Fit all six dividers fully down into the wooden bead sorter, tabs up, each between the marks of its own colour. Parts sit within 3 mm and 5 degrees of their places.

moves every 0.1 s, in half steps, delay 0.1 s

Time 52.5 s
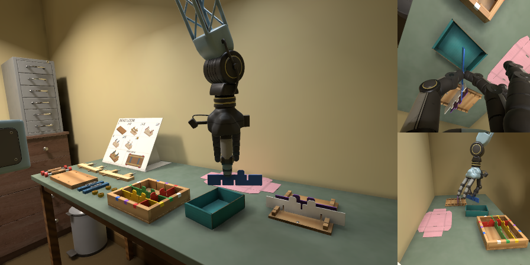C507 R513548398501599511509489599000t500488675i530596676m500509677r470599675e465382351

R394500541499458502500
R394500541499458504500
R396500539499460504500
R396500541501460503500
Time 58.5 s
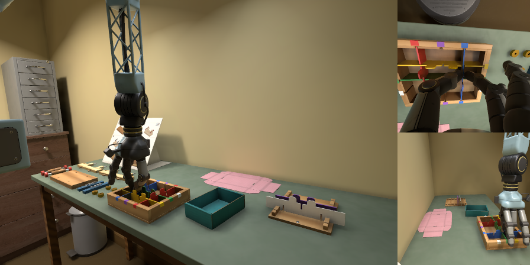C507 R439566423491599509422488561001t500486676i530595676m500511678r470596676e447386387

R503476499t500492500i500511494m500508500r500510494
R515458494500506500500i500517491r500517490
R533448490500514500500t500496500i500517490r500517490
R563456481500524500500i500516489r500515490
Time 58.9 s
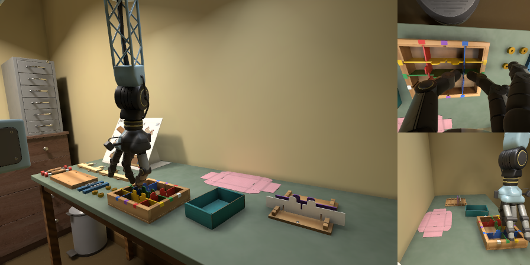C507 R441560423492599509423488563014t500480676i530608670m500518678r470608669e446382382

R594472472499534502500i500512491r500512491
R609486469499540502500i500510492r500509492
R612494466500542500500i500506495r500506495
R612500467498542499500
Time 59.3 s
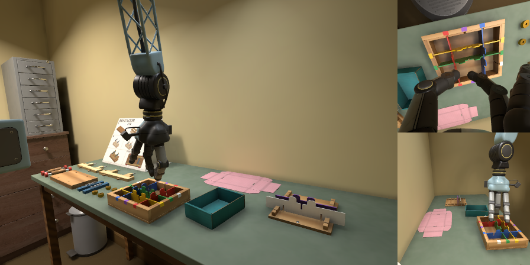C507 R462554417494599511442488581016t500479676i530622659m500519678r470622659e452379368

R612500467498542499500i500502498r500502499
R612500466498544499500
R612500466499542497500
R612500467501542498500i500503498
